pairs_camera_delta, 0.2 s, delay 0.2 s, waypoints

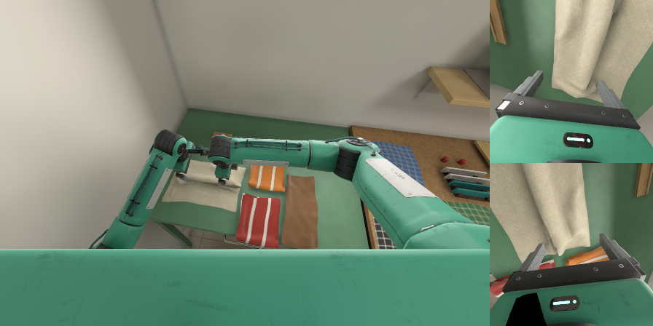R -68 29 758, 2 32 95, 19 -93 31, 110. L -224 9 771, 1 33 95, -18 93 -32, 110. Base. Head 0 55. Camera 1505, 0 -57 -82

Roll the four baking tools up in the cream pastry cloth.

R: position x=+0 y=+0 z=+0 rotation rx=+0.3 ry=+0.0 rz=+0.0 grip=+1 | L: position x=+0 y=+0 z=+0 rotation rx=+0.1 ry=-0.1 rz=-0.1 | base forward=-2 left=+0 turn_left=+0.0 | head pan=+0.0 tilt=-0.2
